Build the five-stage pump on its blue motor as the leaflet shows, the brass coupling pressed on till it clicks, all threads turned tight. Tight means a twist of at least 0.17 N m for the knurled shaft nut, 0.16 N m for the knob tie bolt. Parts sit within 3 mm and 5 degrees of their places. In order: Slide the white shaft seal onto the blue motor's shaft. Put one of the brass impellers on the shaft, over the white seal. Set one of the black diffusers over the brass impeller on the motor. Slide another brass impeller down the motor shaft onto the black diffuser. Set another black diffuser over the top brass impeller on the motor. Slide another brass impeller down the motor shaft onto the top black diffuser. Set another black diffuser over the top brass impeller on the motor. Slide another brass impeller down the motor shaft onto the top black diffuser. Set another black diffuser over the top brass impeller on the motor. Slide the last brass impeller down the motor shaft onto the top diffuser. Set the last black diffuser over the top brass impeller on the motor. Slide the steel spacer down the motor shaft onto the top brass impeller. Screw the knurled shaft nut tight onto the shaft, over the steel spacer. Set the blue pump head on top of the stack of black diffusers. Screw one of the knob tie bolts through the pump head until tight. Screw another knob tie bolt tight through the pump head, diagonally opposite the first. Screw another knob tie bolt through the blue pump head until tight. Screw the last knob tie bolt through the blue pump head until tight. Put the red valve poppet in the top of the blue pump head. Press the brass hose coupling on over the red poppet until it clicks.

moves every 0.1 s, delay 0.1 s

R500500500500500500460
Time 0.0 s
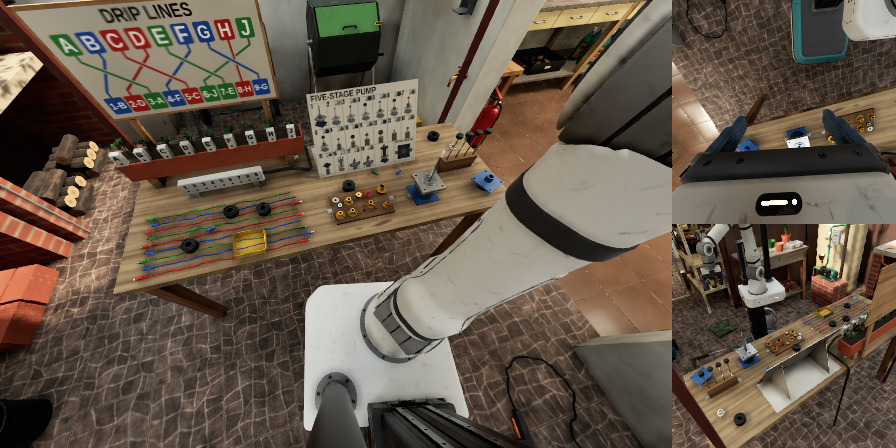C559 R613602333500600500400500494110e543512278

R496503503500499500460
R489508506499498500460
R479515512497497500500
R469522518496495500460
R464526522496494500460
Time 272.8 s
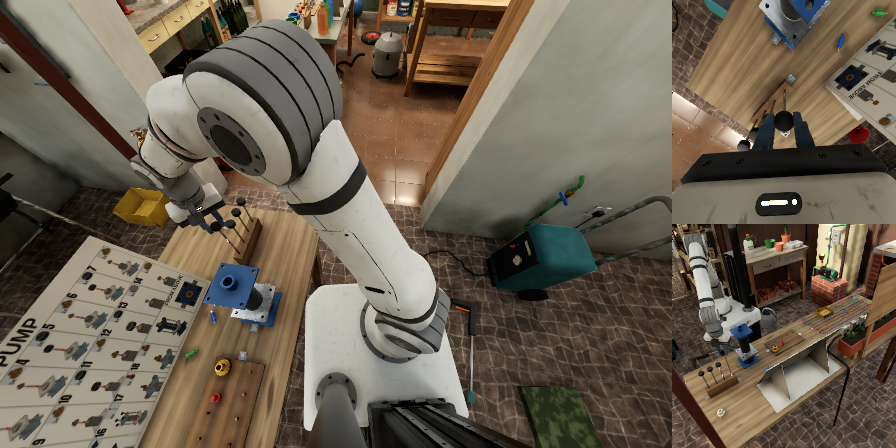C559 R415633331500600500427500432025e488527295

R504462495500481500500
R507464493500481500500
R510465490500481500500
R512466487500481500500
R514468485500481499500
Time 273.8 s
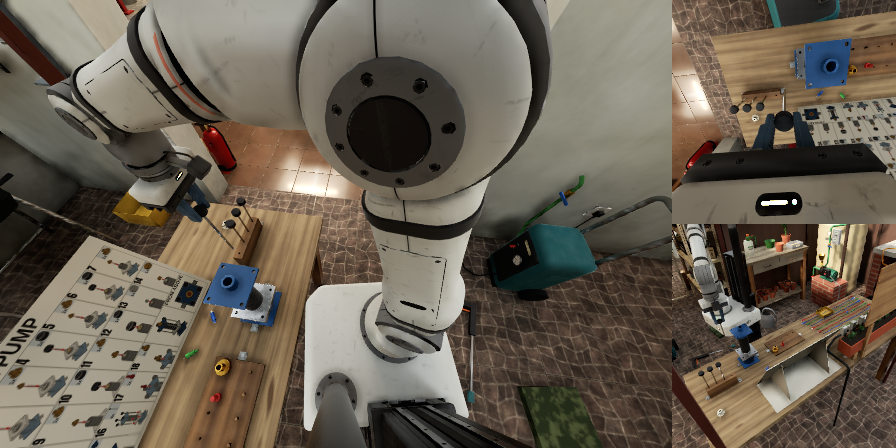C559 R428597316499600500490500400025e512515281

R520475480500482499500
R520476479500482500500
R521477477500481500500
R521478477500481500500
R521479478500482500500
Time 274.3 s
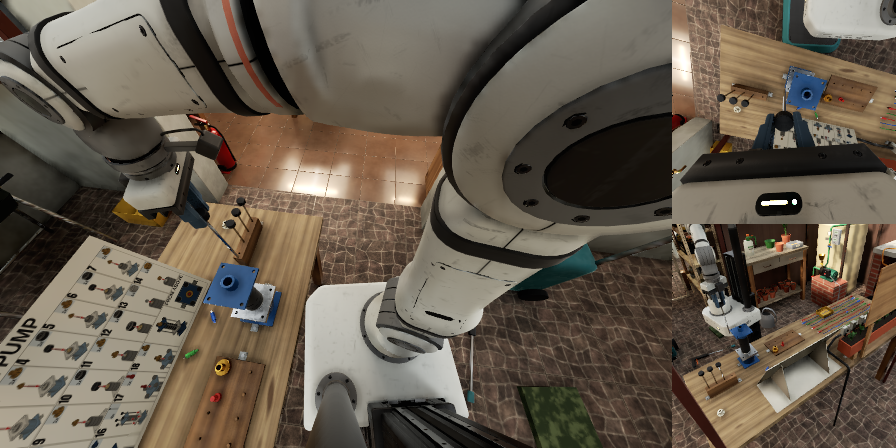C559 R439584305499600501526501403025e527512274

R519482480499484499500
R515486485499488499500
R509491490500492500500
R505496495500496500500
hold
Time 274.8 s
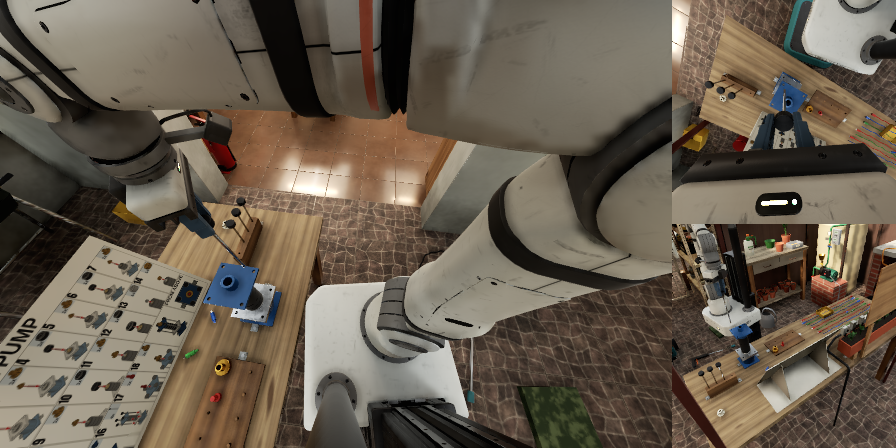C559 R446578298500600500545501411025e536511271

hold
hold
R500506501
R500512502
R500518504
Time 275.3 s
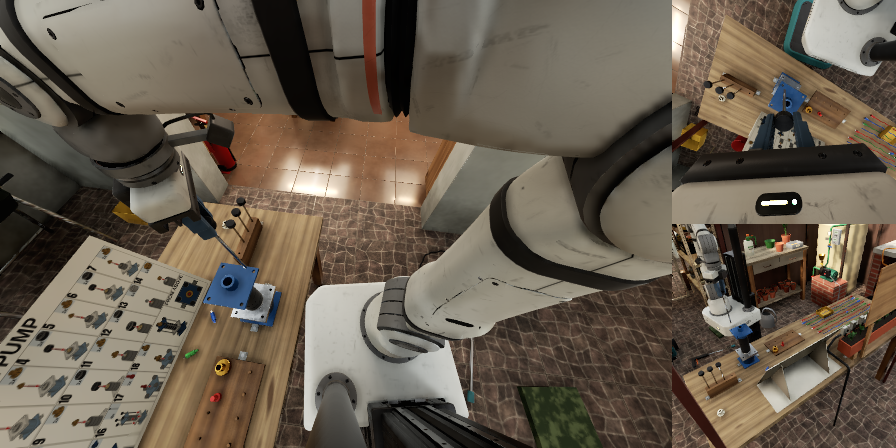C559 R446580298500600500545500411025e536511271

R500520504
R501518502
R501513501
R500507501501500500500
R500502500
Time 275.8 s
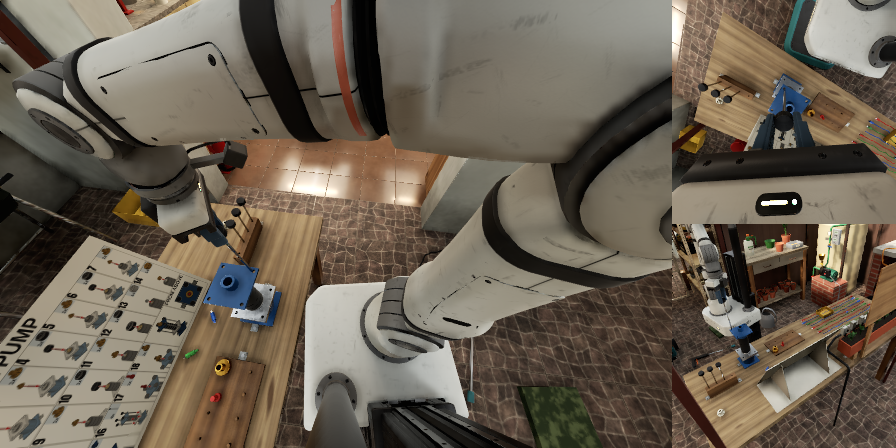C559 R447589299500600501545501410025e534511272

hold
hold
R501502501
R501506501
R500507500
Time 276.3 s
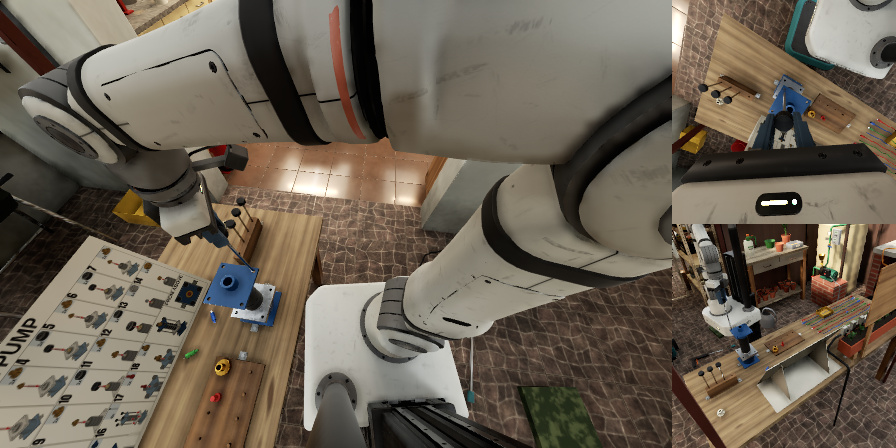C559 R447590299500600501545501411025e534511272

R500506500
R500504500
hold
hold
hold
R500509500
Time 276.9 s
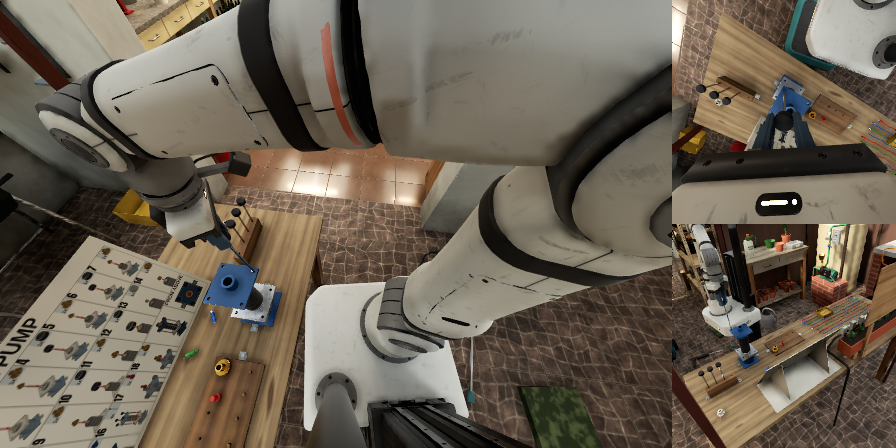C559 R447592299500600501545501410025e534511272

R500520500
R500530500
R500537500
R501539500
R500538500
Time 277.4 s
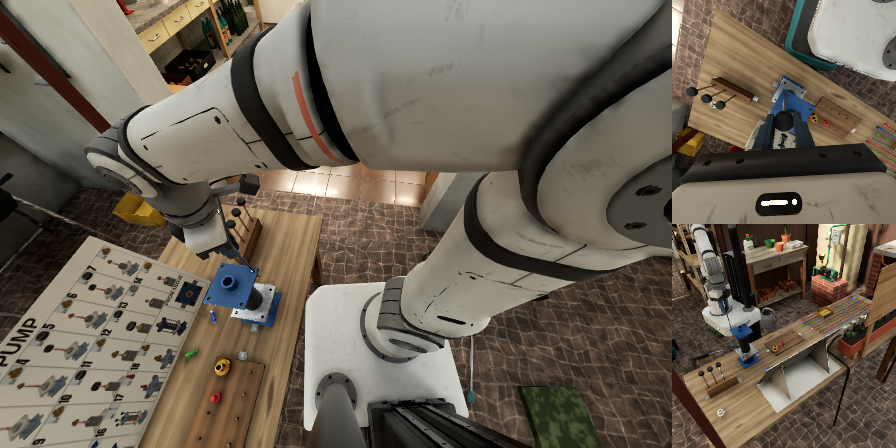C559 R447606299500600501545501411025e528512273

R500531499
R500522499
R501511500
hold
hold
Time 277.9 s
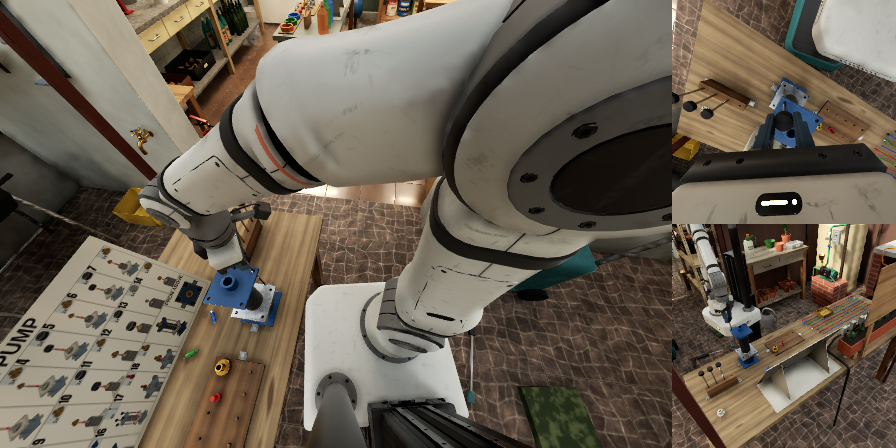C559 R447619299500600501545501411025e524512275

hold
R499507500
R500515500
R500521500
R500524500
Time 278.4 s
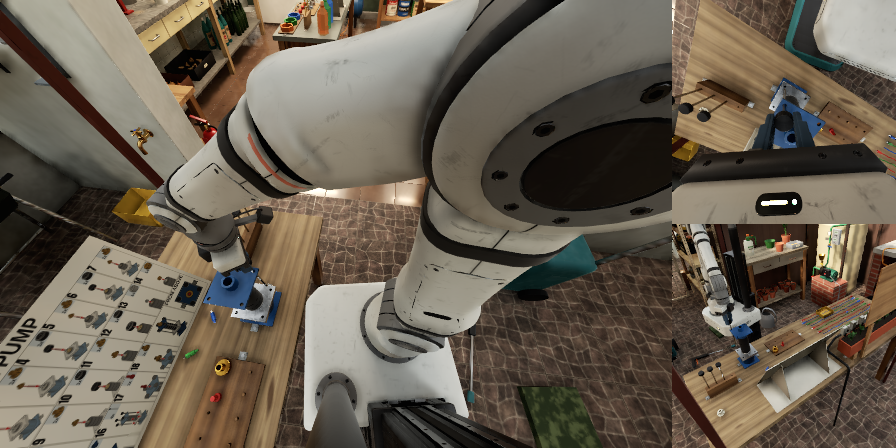C559 R447623299500600501545501411025e522512275

R500521500
R500515500
R500510500
R500507500
hold
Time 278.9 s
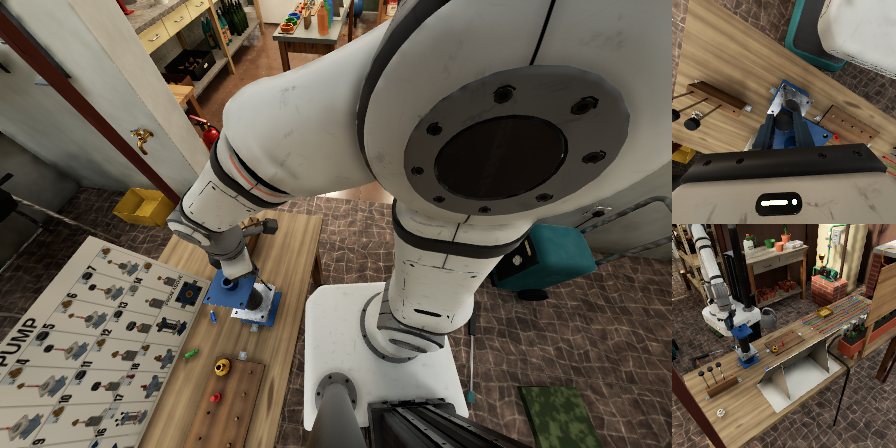C559 R447633299500600501545501410025e515514278

hold
R499501500500506500500
R500501500499516500500
R500501500499532501500
R500501500500546500500
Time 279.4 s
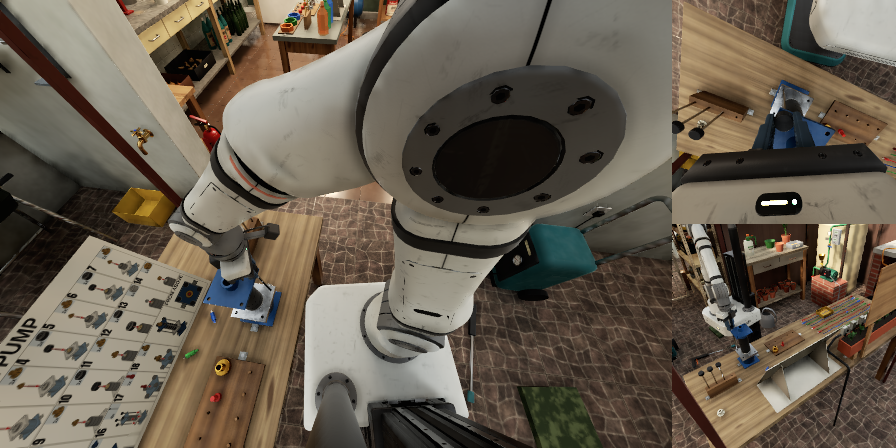C559 R447633299500600500521500402025e516513278

R500501500500552500500
R500501500500553500500
R500501500500554500500
R500501500500554500500
R500501500500554500500
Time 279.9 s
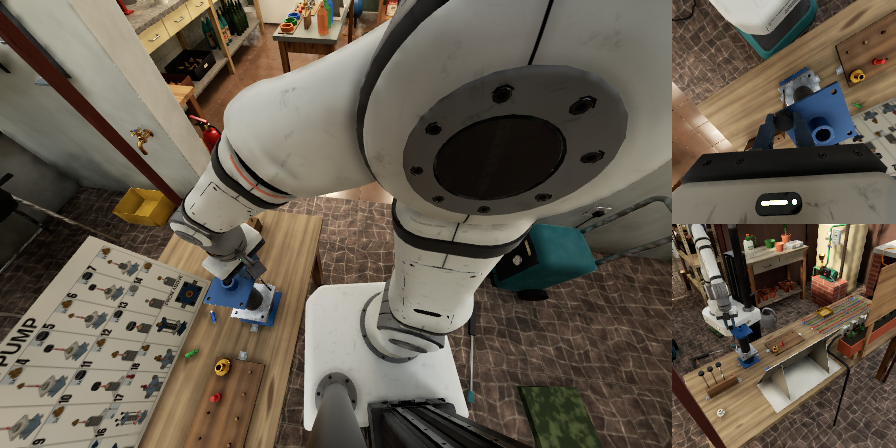C559 R447633299500600500430500429025e516513278

R500501500500554500500
R500501501500554500500
R500501501500554500500
R500501501501554500500
R501501501500554499500
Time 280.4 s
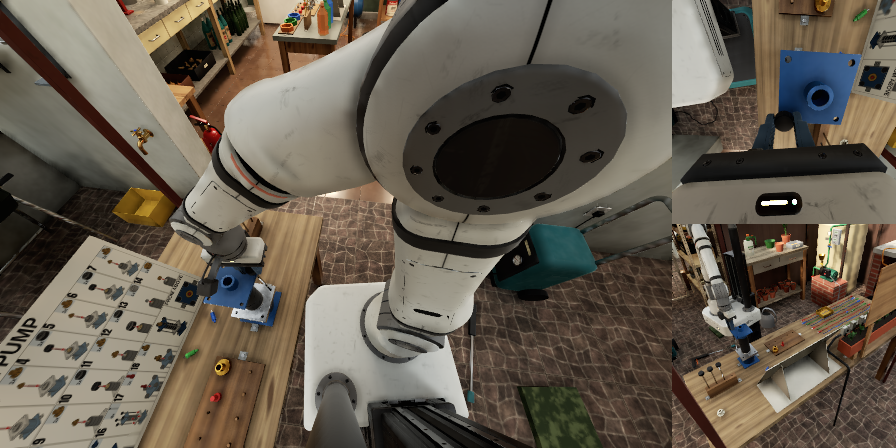C559 R447633299500600500402500521025e516513278

R501501501500554499500
R501501500501554499500
R501501500500554499500
R501501500500554499500
R501501500500554499500
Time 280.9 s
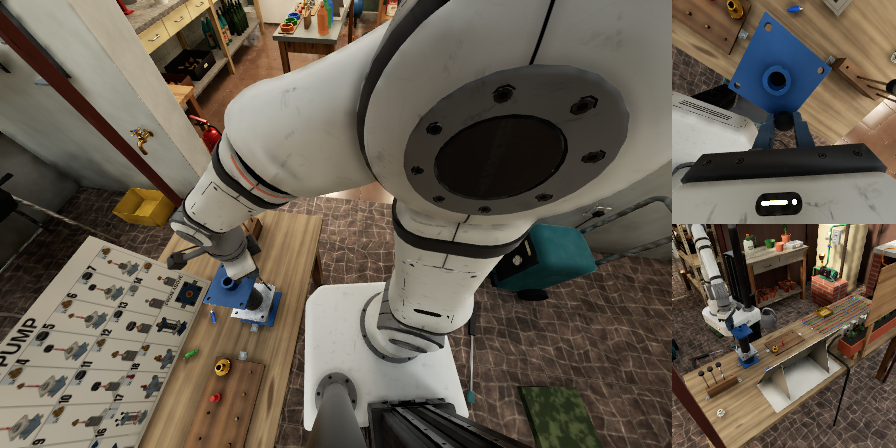C559 R447633299500600500456500590025e516513278

R501501500500550500500
R501501500500531500500
R501501500500511499500
hold
hold
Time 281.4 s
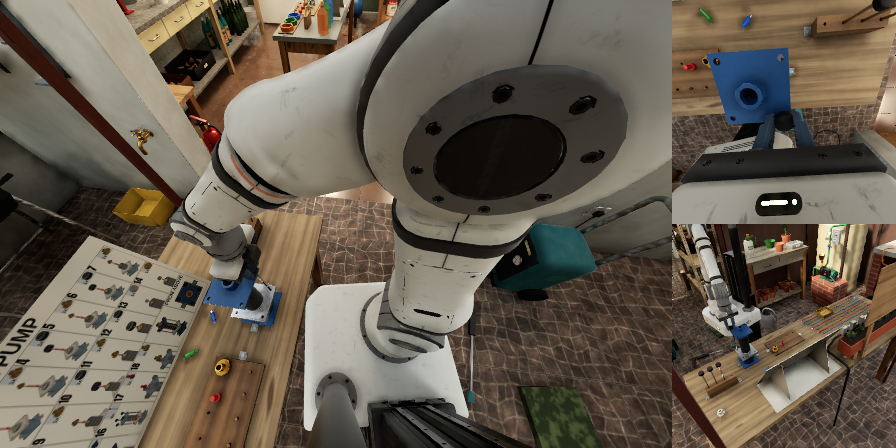C559 R447633299500600500513500599025e516513278

R501501500500500500510
hold
hold
hold
R500500500500496500500
R500500500500477500500
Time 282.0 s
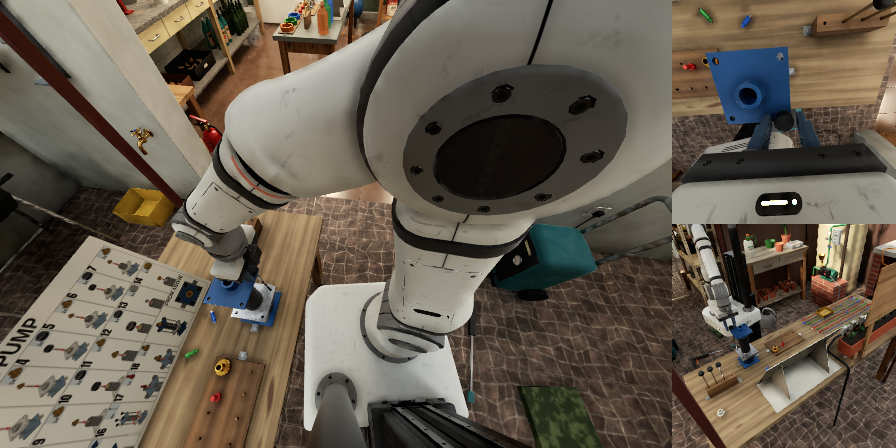C559 R447633299500600500510500599035e516513278

R500500500500456500500
R500499500500446500500
R500499500500445500500
R500500500500445500500
R500500500500445500500
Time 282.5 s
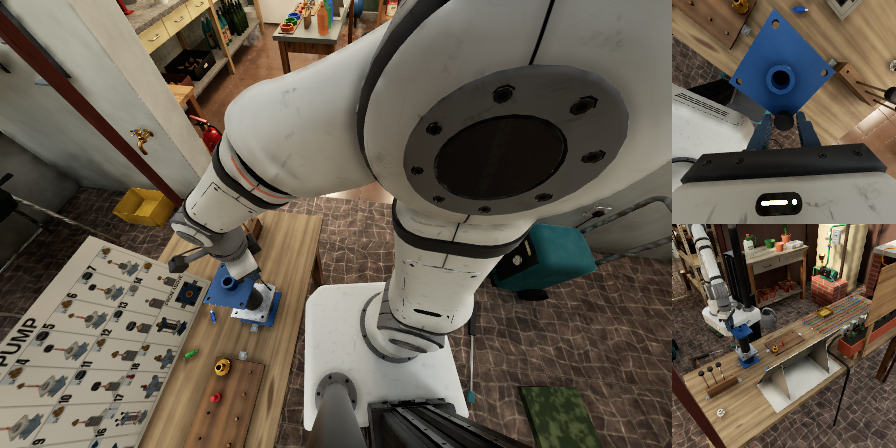C559 R447633299500600500426500567035e516513278

R500500500500444500500
R500500500499444500500
R500500500499445500500
R500500500500445500500
R500500500500445500500
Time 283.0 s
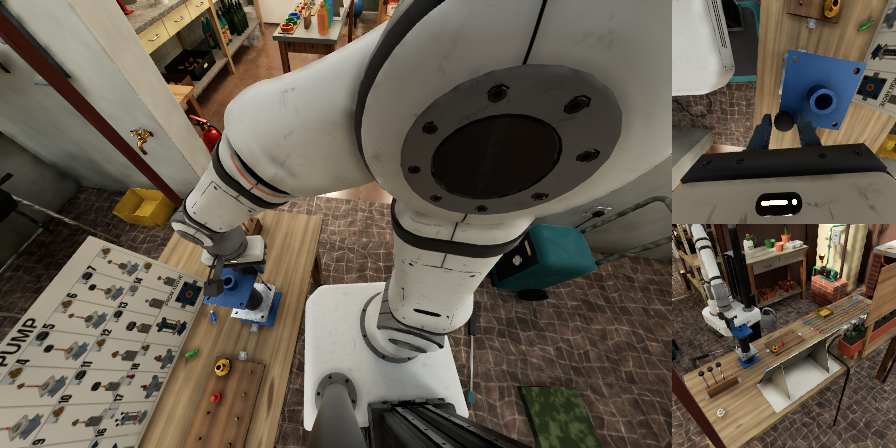C559 R447633299500600500405500469035e516514278

R500499500500445500500
R500499500500444500500
R500500500500444500500
R500500500500445500500
R499500500500445500500
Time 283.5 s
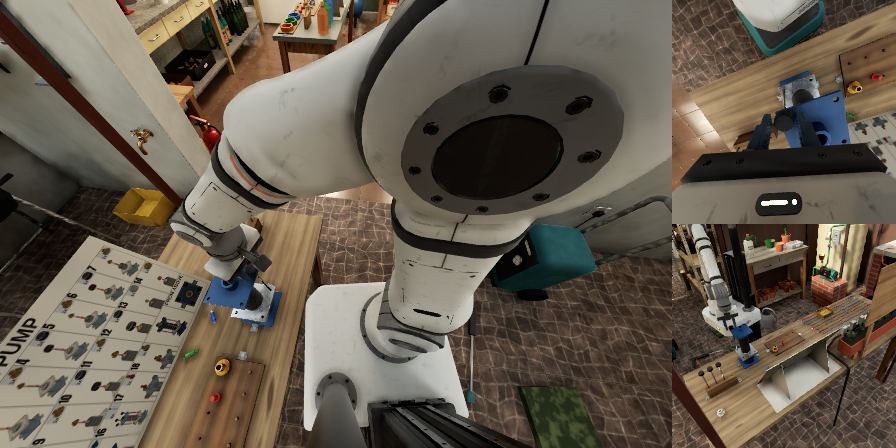C559 R447633299500600500479500402035e515514278

R500500500500445500500
R500500500500444500500
R500500500500444500500
R500500500500445500500
R500500500500445500500
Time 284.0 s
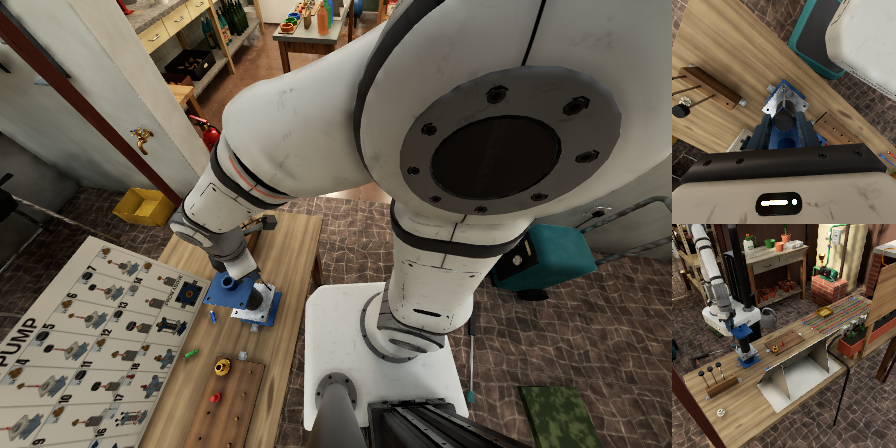C559 R447633299500600500574500433035e515514278

R500499500499445500500
R500499500499445500500
R500500500500445500500
R500500500500444500500
R500500500500444500500
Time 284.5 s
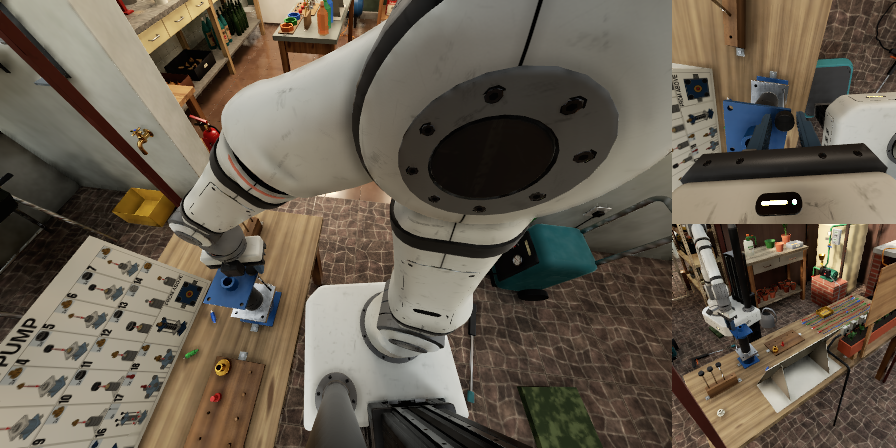C559 R447633298500600500595500530035e515514278

R500500500500445501500
R500500500499449501500
R500499500500468500500
R500500500500488500500
R500500500
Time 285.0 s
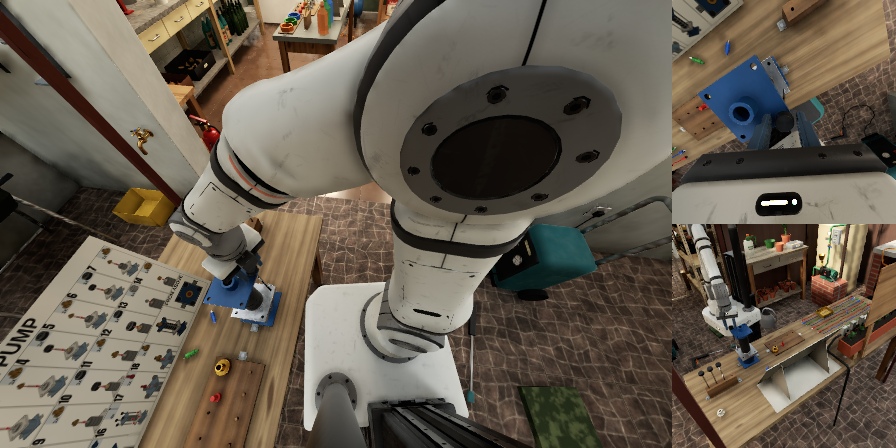C559 R447633298500600500553500585035e515514278

hold
R500500500500501500465
hold
hold
hold
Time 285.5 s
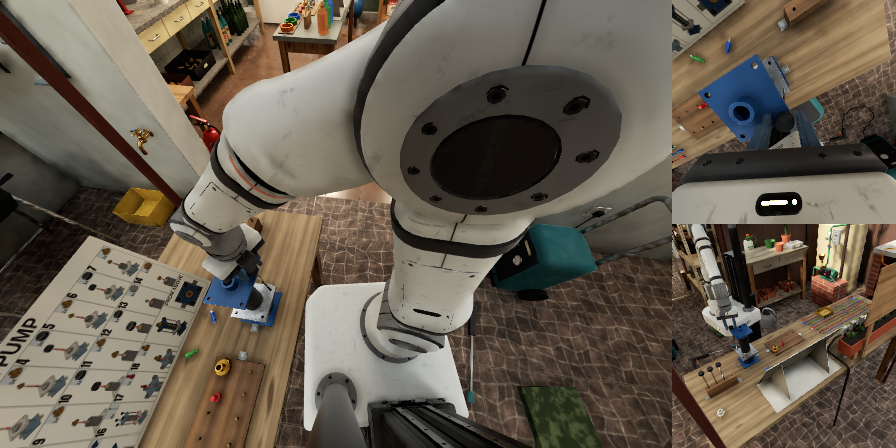C559 R447633298500600500553500585030e515514278

hold
hold
R500500500500504500500
R500500500500523500500
R499500500500544500500
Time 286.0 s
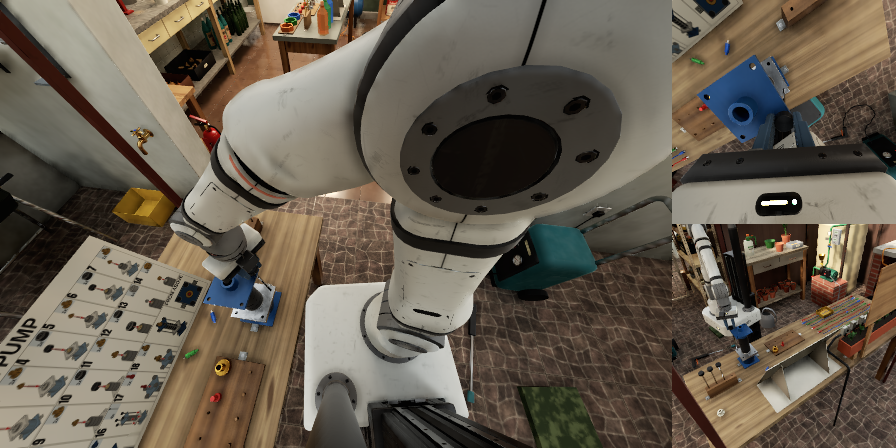C559 R447633299500600500565500576025e515514278

R499500500500553500500
R499500499500555500500
R499500499500555500500
R499500499500555500500
R499500499500556500500
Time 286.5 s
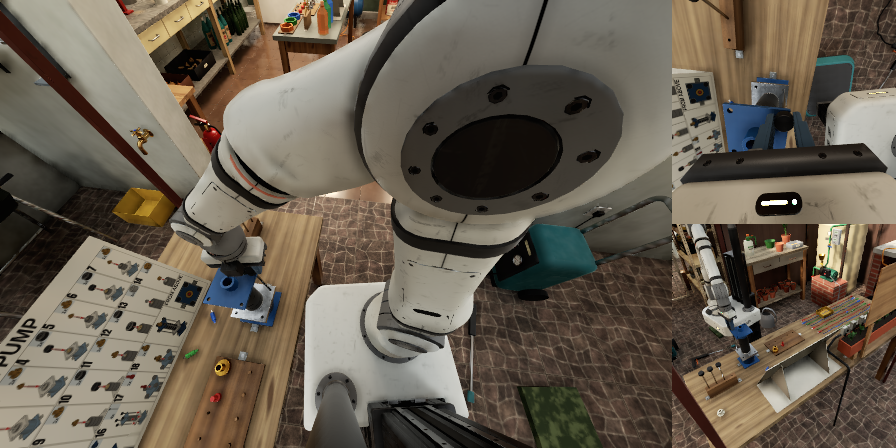C559 R447633299500600500599500484025e515514277

R499500499500556499500
R499500499500555499500
R499500499500555499500
R499500500500556500500
R499500500500556500500
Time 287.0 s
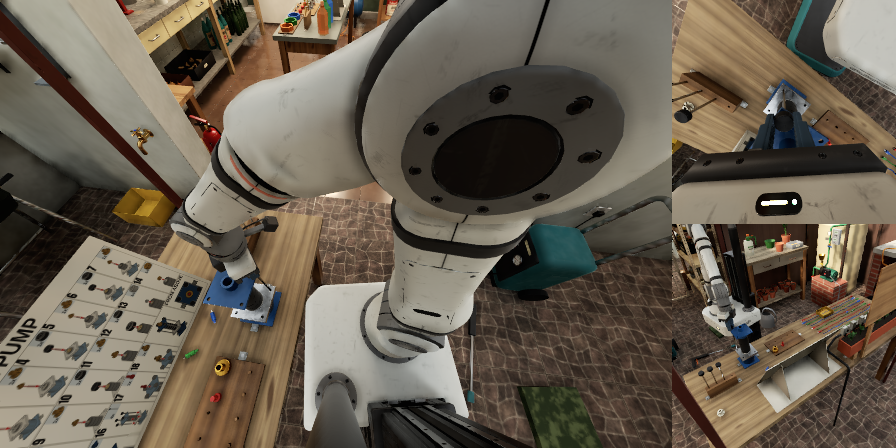C559 R447633299500600500535500406025e515514278

R499500500500555500500
R499500500500555500500
R499500500500555500500
R499500500500556500500
R499500500500556500500
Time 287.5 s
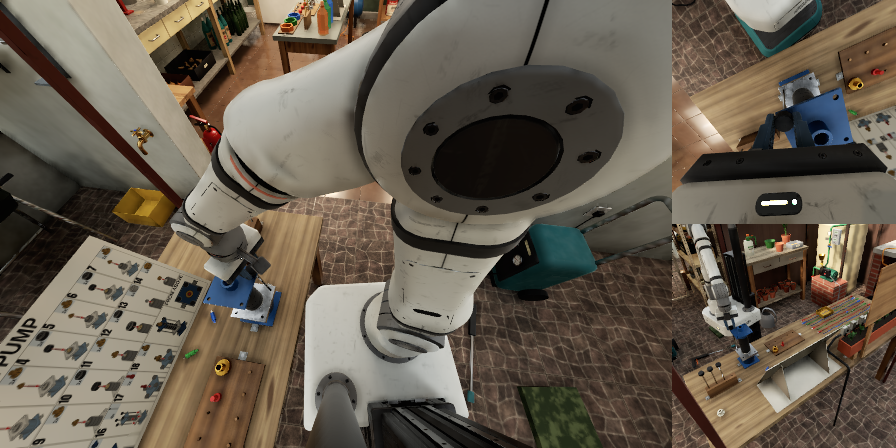C559 R447633298500600500437500422025e515514278

R499500500500555500500
R499500500500555500500
R499500500500556500500
R499500500500556500500
R499500500500555500500
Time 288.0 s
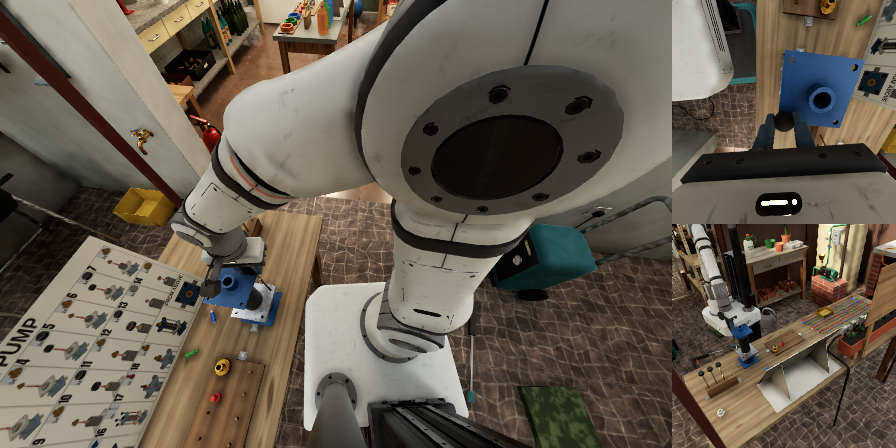C559 R447633298500600500401500516025e515514278

R499500500500555499500
R499500500500555499500
R499500500500555500500
R499500500500556500500
R500500500500556499500
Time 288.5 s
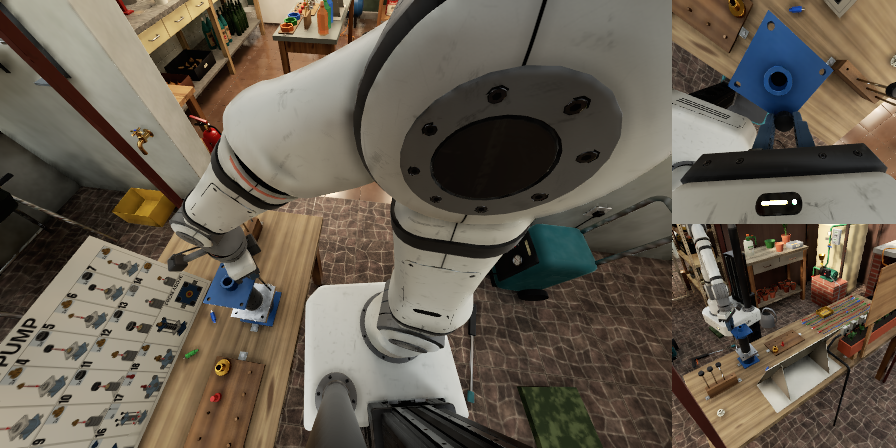C559 R447633298500600500464500593025e515514278

R500500500500552500500
R500500500500532500500
R500499500500511500500
hold
hold
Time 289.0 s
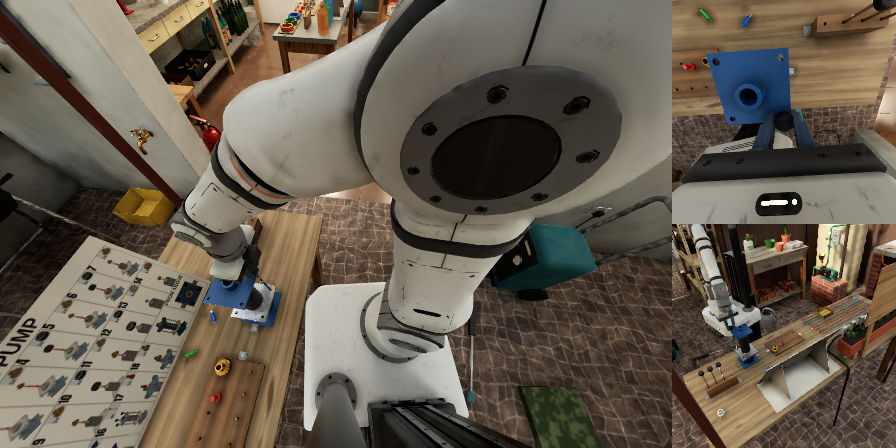C559 R447633299500600500512500599025e515514278

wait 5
R499499500500500500510
hold
hold
hold
hold
R500499500
hold
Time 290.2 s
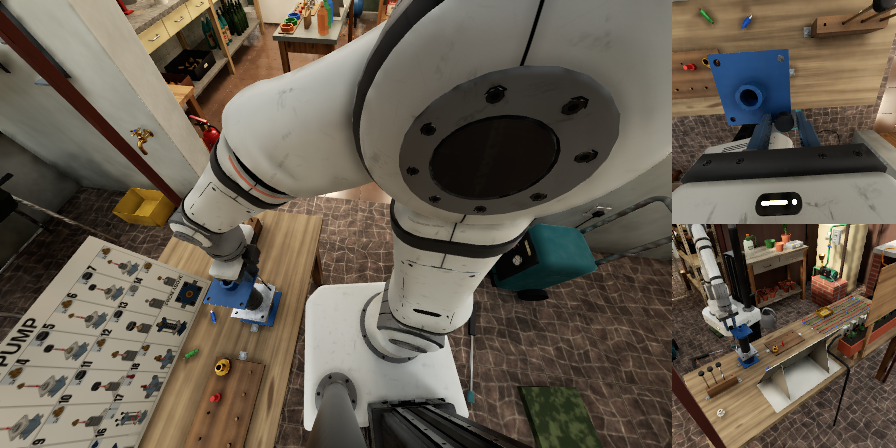C559 R447633299500600500512500599035e515514278

hold
R500500500500488500500
R500500500500466500500
R500500500500450500500
R500500500500445500500
R500500500500444500500
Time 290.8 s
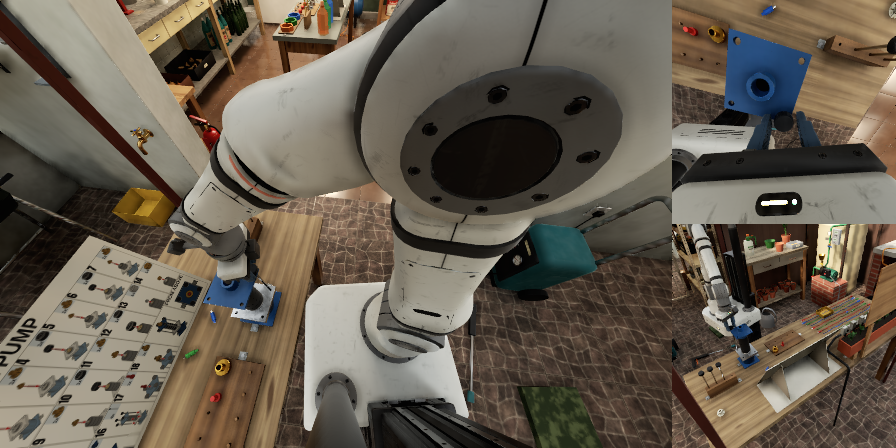C559 R447633299500600500459500591035e515514278

R501500500499444500500
R501500500499445500500
R500500500500445500500
R500500500500445500500
R500500500500445500500
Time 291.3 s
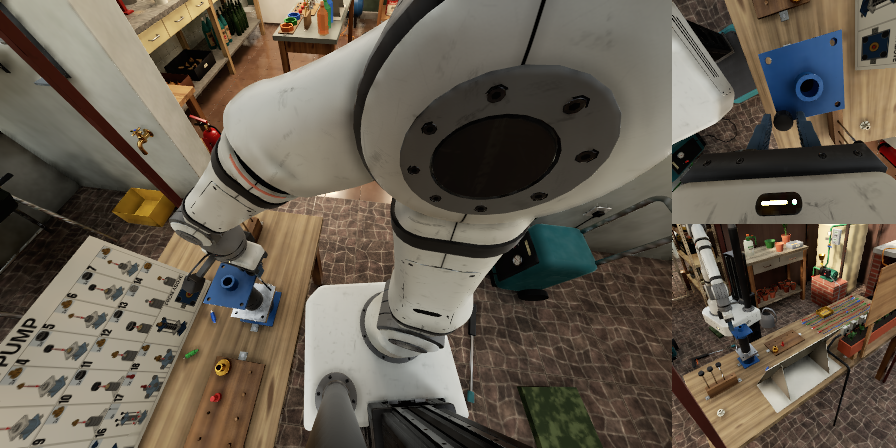C559 R447633299500600500401500510035e515514278

R500500500500445500500
R500499500500444500500
R500499500500444500500
R500500500500445500500
R500500500500445500500
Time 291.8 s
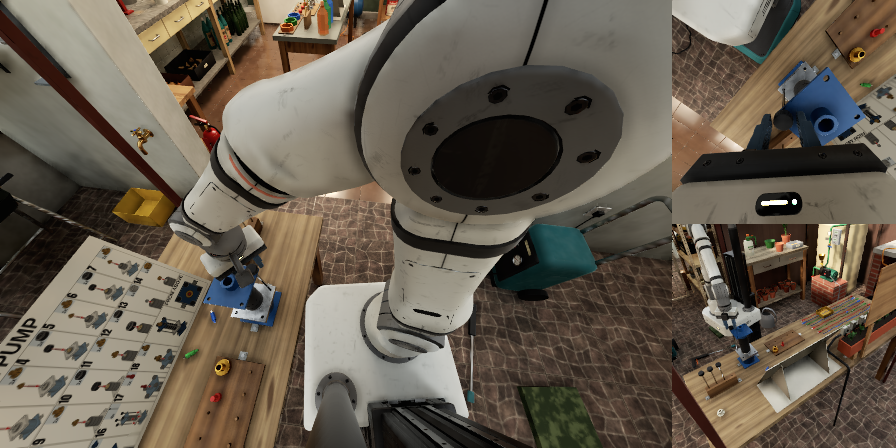C559 R447633299500600500441500419035e515514278

R500500500500445500500
R500500500500445500500
R500500500500444500500
R500500500500444500500
R500500500500445500500
